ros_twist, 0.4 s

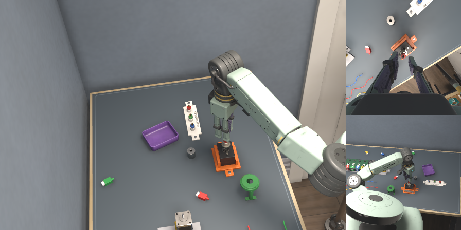R 651 -74 140, 0 0 -100, -71 -70 0, 25. Base. Camera 894 790 1190, -7 -67 -74, -98 19 -8

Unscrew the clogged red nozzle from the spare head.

twist: {linear: {x: -0.002, y: 0.000, z: -0.062}, angular: {x: 0.00, y: 0.00, z: 0.00}}
gripper: {position: 0.025}
cmd_vel: {linear: {x: 0.000, y: 0.000}, angular: {z: 0.000}}
